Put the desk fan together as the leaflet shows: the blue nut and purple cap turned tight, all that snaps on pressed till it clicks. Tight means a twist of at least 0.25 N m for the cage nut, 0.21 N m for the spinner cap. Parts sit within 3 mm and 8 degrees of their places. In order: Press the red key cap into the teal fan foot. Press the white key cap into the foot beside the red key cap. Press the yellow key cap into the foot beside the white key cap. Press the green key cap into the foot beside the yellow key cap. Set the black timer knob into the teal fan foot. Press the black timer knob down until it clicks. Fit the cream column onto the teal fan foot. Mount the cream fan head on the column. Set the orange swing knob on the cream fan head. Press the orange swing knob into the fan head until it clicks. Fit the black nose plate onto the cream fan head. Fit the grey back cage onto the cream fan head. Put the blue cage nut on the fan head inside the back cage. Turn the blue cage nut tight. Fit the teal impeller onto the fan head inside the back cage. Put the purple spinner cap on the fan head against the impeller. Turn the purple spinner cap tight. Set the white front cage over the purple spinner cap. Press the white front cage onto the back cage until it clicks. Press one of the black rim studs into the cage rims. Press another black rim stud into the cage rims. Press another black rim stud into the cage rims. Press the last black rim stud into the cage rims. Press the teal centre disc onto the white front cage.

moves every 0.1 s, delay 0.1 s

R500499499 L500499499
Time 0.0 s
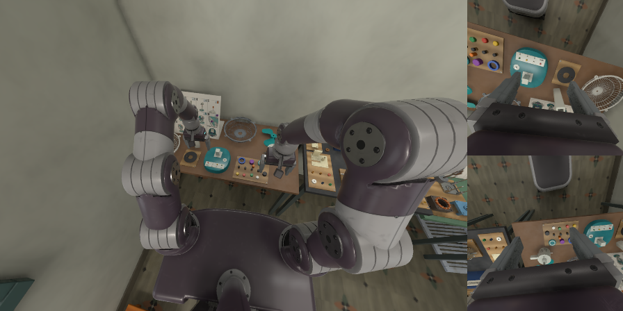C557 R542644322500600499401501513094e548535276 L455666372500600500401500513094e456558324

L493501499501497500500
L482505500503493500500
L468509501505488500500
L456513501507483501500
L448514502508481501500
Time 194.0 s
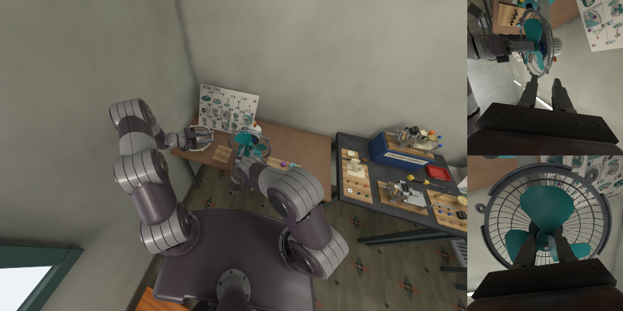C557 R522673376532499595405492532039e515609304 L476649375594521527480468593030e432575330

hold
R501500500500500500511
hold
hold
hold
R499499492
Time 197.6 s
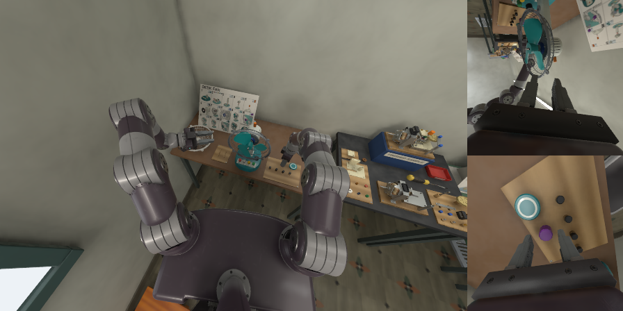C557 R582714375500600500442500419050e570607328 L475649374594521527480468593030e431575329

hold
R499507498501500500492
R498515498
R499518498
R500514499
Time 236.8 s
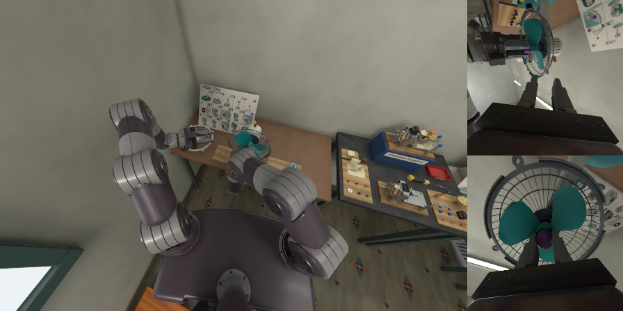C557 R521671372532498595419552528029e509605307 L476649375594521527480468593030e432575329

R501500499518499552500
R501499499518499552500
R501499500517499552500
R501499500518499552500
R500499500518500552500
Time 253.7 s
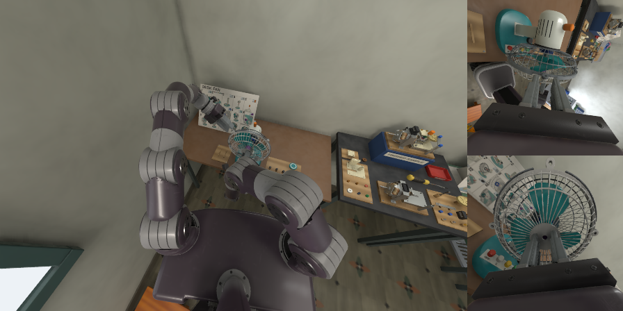C557 R518671365532500595549414484024e508604300 L497645384568570477567429479026e457573336

hold
hold
L501499499
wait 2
L505503498
L508507498500501501500
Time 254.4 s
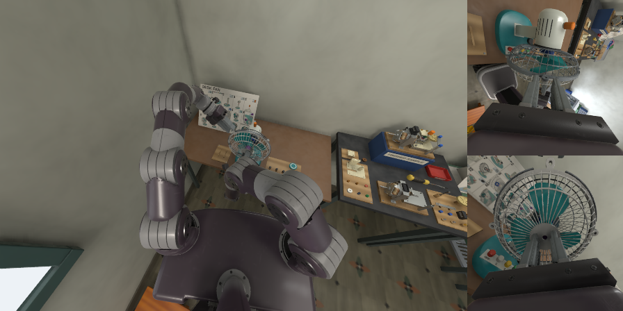C557 R518671365532500595549414484024e508604300 L499646383567571477567429477026e458573336

L509507497
L507505498
L504502498
hold
hold
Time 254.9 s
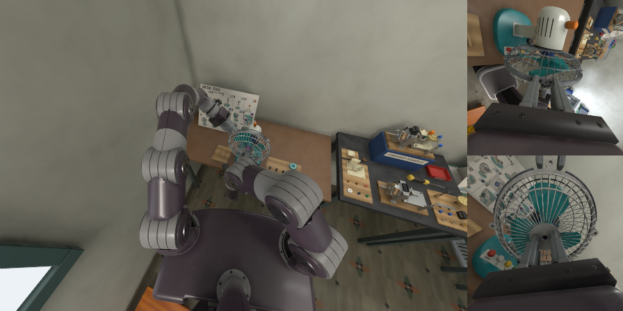C557 R518671365532500595549414484024e508604300 L502650383566571477567430477026e460574336

L501499499500500500484
hold
hold
hold
L501499499500500500494
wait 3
L501499499500500500510
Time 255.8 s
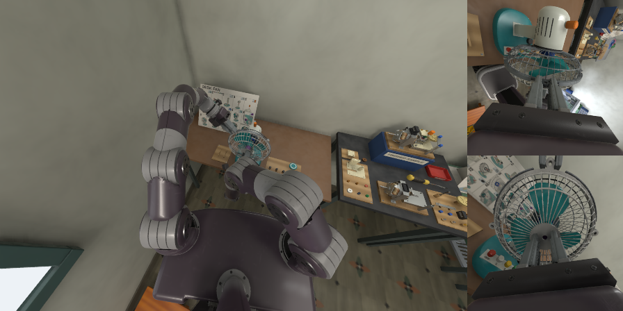C557 R518671365532500595549414484024e508604300 L502650383566571476567430477016e460574337

hold
hold
hold
L497495500501500500500
L490487502502501500500
L487483503506505499500
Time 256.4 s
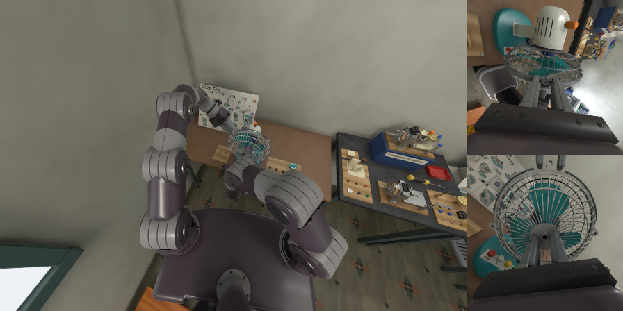C557 R518671365532500595549414484024e508604300 L501649383566571477567430476026e460574336

L490484502512512497500
L496486501517517496500
L500487499519519496500e501490497
L504489498519520496500e502490496
L506490497519520495500e504492496
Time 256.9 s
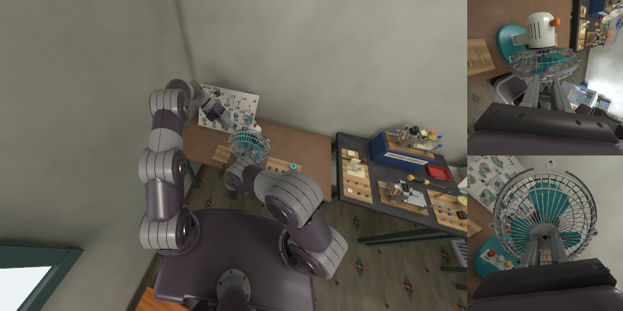C557 R518672365532500595548414484024e508605300 L497642384565573478555435448026e458570335

L508491496519521495500e505495496
L509490495518521496500e506494495
L510490495518521496500e506494497
L510490496518521495500e506495497
L510492496518522495500e506497498
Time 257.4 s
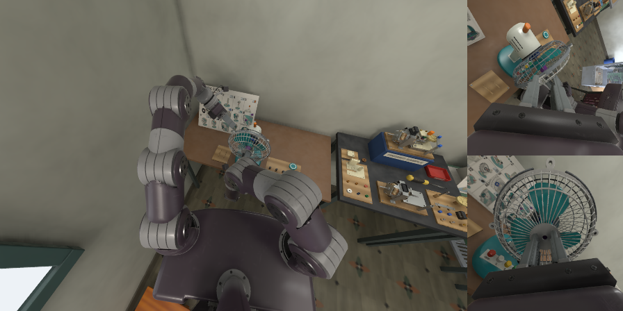C557 R518672365532500595549414484024e508605300 L500638383563575479524456413026e460566332

L510494496518522496500e506497498
L510495496517521496500
L510498495517520495500
L510501495515518495500
L509503496513515497500
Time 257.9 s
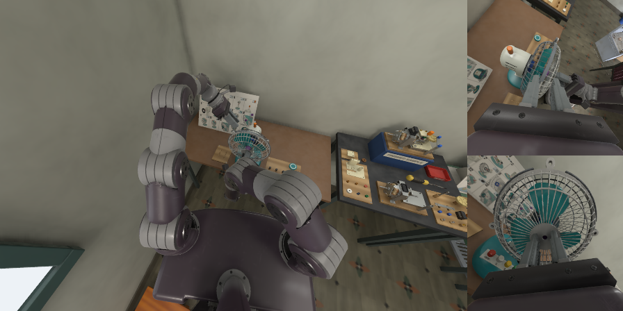C557 R518672365532500595549414484024e508605300 L505635381561576479484485402026e463564330

L509506496509511498500
L510509495505506499500
L509508496502502499500
L505503498
L501500499500500500500
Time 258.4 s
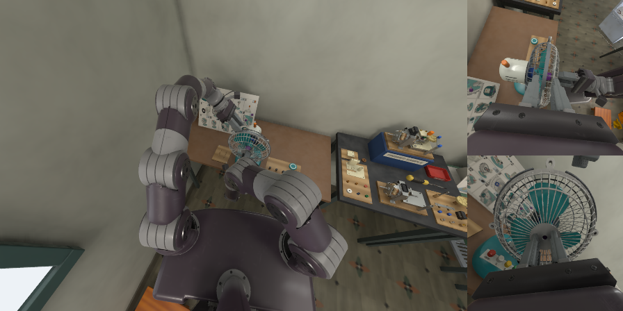C557 R518672365532500595549414484024e508605300 L510639380561577479467500405026e466565330

hold
hold
L501499499
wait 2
L505502498500500501500
L508506498500500502500
L508507497
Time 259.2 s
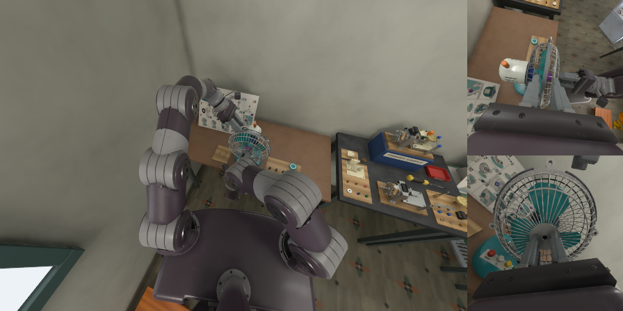C557 R518672365532500595549414484024e508605300 L511640380561577479467500405026e466565330

L507506497
hold
hold
hold
hold
L501499499500500500474
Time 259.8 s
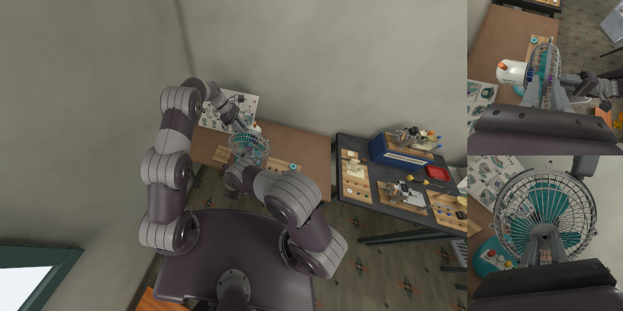C557 R518672365532500595549414484024e508605300 L513642379560577479467499405026e468566331

hold
hold
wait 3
R502499503 L501500499
R504499507499500500500 L500500498
R504499510
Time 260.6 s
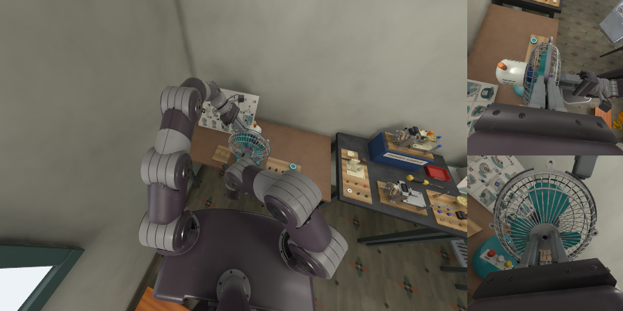C557 R518672366532500595548414484024e509605300 L513642379560577479467499405008e468566331

R504499512 L500499497
R504499511500501500500 L500499497499501501500
R503499511
L499499497
hold
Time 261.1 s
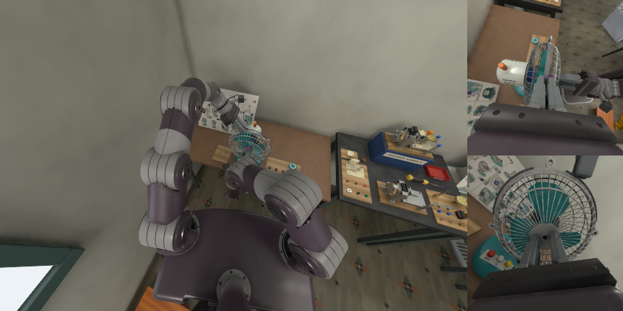C557 R519672367532501595548414484024e509605301 L513642380560578481468501405008e468566331

hold
hold
R502499511
R502499513
hold
hold
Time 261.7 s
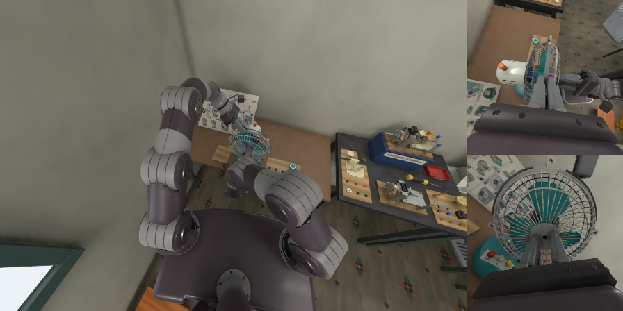C557 R519672367532501595548414484023e509605302 L513642380560578481468502405008e468566331

hold
R499498510500500500500
hold
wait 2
R498498506 L497499495
R496498502
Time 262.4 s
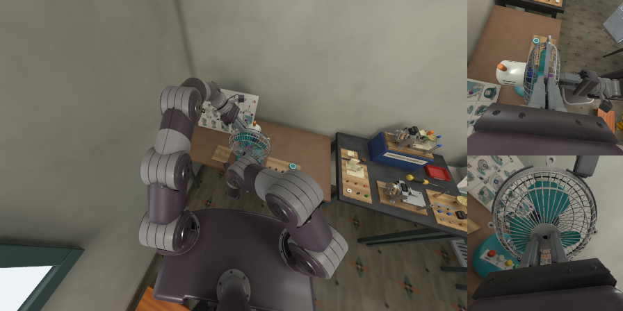C557 R519672367532501595548413485022e509605302 L513642380560578481468502405008e467566331

R495498499 L497499496
R496498496
R497499494
R498499493
R498499495
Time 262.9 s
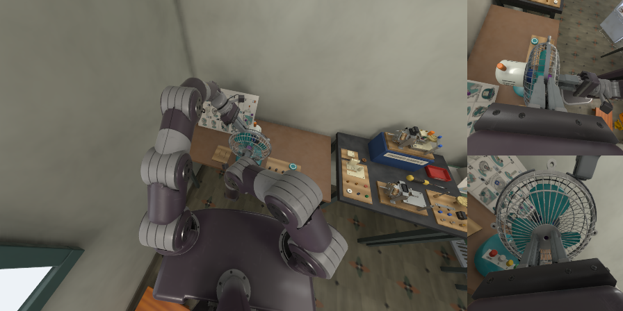C557 R518672365532501595548414485024e508605299 L513642379560577479468500405008e468566330

hold
hold
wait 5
R499499498
hold
R499499499
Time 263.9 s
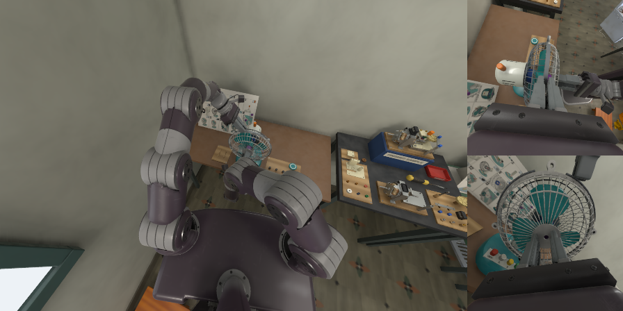C557 R518672364532501595548414485024e507605299 L513642379560577479468500405008e468566330

hold
hold
Re493498508 Le500502501
Re488497513 Le500502500
Re487498514 Le501502500
Re488499513 Le500502501
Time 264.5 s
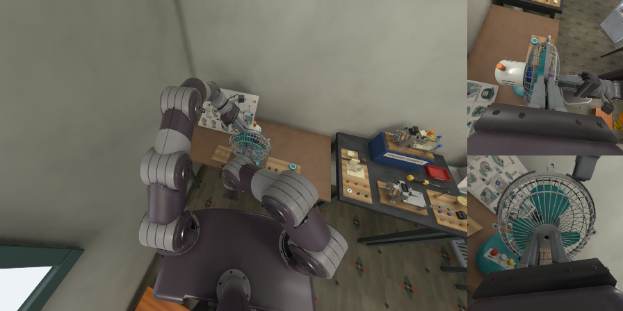C557 R517672364532501595548414485024e505604302 L513642379560577479468500405008e468566330

Re488499513 Le500502501
Re489500512 Le500502501
Re490500511 Le500502500
hold
hold
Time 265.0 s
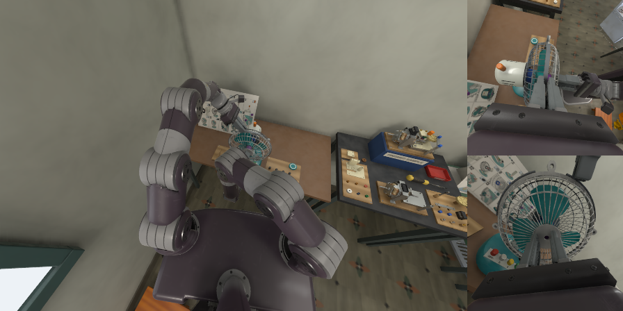C557 R518672364532501595548414485024e499603308 L513642379560577479468500405008e468567330

R501500489498498501500
R505501480496495503500
R517504478491490507500
R529507480486487511500
R539511483483488516500e542486541 Le500498504
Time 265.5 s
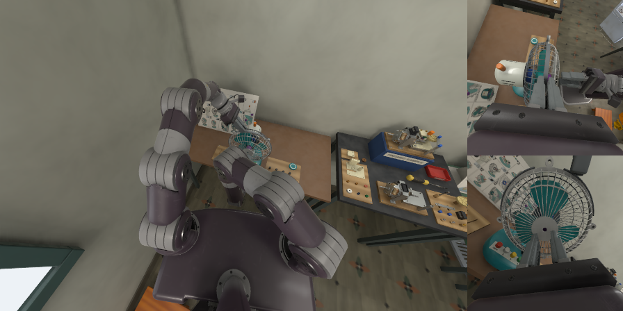C557 R521673358525509596553415494024e500600307 L513642379560577479468500405008e468567330

R544513488482491519500e559491553 Le500500502
R544515495482496520500
R543514502482499520500
R541513505480503518500
R539511506477506513500
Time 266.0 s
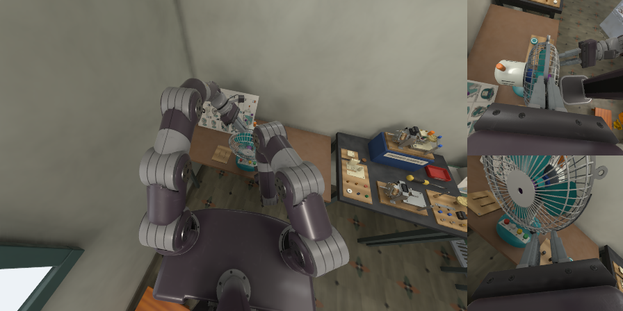C557 R542680354504544590577441526024e533592327 L513642379560577479468499405008e467567330

R537510506475508508500
R537510504474509504500
R535512504473510503500
R531515503473509503500
R523520505472507504500
